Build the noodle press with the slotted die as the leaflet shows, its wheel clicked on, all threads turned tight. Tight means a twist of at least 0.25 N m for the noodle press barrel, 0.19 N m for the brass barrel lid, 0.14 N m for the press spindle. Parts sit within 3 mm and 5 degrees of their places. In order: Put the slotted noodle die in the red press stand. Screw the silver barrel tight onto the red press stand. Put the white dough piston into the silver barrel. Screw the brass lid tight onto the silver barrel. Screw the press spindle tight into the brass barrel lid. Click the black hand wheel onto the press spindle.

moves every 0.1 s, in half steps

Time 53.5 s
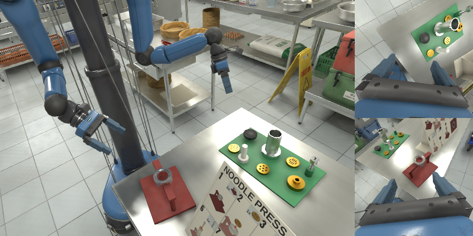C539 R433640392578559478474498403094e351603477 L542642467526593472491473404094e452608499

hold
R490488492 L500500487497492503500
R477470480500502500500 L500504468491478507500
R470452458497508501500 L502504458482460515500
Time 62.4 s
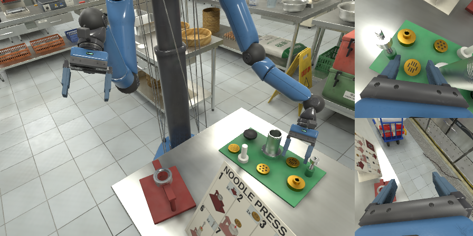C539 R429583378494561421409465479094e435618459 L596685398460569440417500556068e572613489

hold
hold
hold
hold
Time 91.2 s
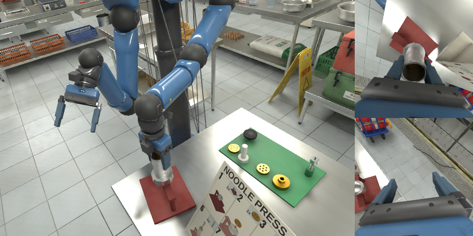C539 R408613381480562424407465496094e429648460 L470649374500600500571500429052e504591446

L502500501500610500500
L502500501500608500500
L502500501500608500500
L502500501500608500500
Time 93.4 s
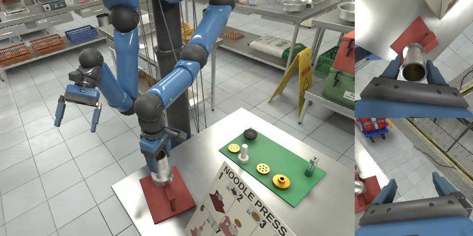C539 R408613381480562424407465496094e429648460 L470649374500600500460500408064e504592446

L500500500500390500500
L500498500500390500500
L500498500500392500500
L500498500500392500500
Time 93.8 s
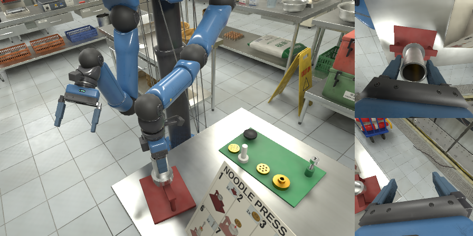C539 R408613381480562424407465496094e429648460 L470649374500600500542500409064e504591446

L501500503500392500500
L499500502500392500500
L500500500500392500500
L500498500500392500500
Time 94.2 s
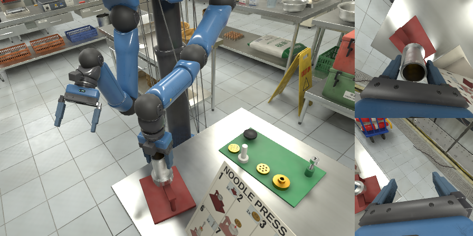C539 R408613381480562424407465496094e429648460 L470649374500600500595500470064e504592446

L502500501499390502500
L500500500499390502500
L500500500500392500500
L499498502500392500500
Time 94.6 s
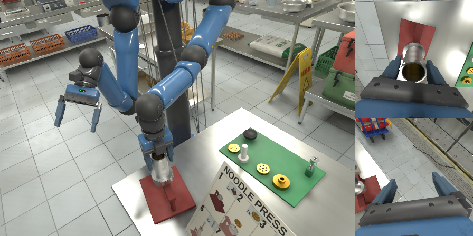C539 R408613381480562424407465496094e429648460 L470649374500600500586500551064e505592446

L499500502500392500500
L500500500500392500500
L500498500500392500500
L502500501500390500500
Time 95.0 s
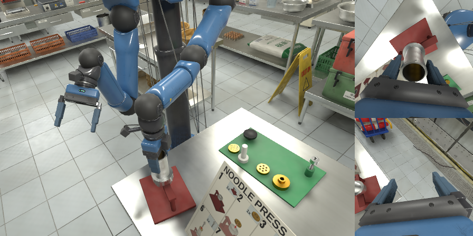C539 R408613381480562424407465496094e429648460 L470649374500600500520500598064e504592446

L502500501500390500500
L500500500500392500500
L500498500500392500500
L500498500500400500500
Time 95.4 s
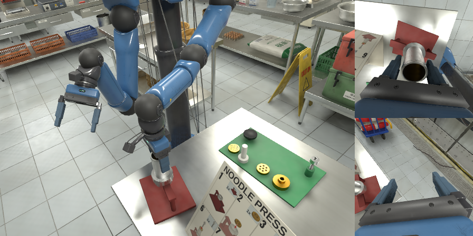C539 R408613381480562424407465496094e429648460 L470650374501600500440500580064e504591446

L500498500500438500500
hold
hold
L500500500498500499477
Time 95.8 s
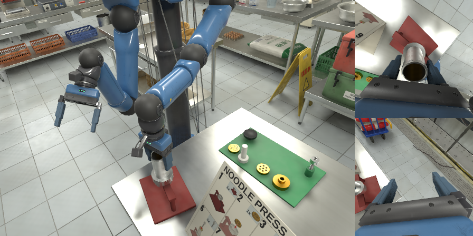C539 R408613381480562424407465496094e429648460 L470649374500600500421500561064e504591446

hold
L499500502
hold
hold
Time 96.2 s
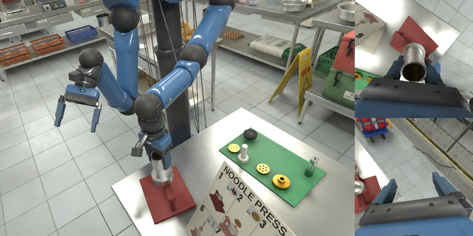C539 R408613381480562424407465496094e429648460 L470649374500600500420501561052e504592446

hold
hold
hold
L502500501500546500500
